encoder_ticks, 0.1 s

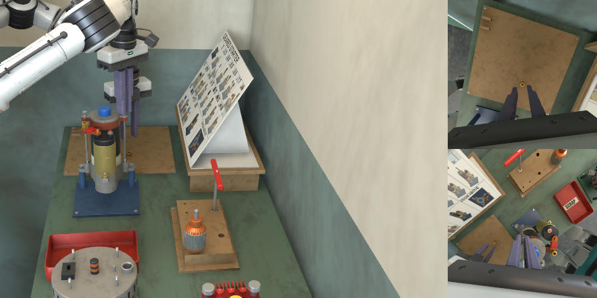R joints 121 7 -116 75 -54 80 128, 494 -20 248, 0 0 -100, -94 -33 0, 9. L joints 99 16 -122 60 -67 70 127, 587 153 77, 0 0 -100, 100 0 0, 26. Torso joints 359. Base. Camera -68 -1226 846, 52 71 -47, 82 -56 7
3424,2128,729,2898,1433,2960,3503,9,3174,2228,659,2729,1291,2843,3496,26,359,0,0,2048

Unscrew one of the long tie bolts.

3394,2140,776,2898,1387,2988,3221,0,3174,2228,659,2729,1291,2843,3496,26,359,0,0,2048
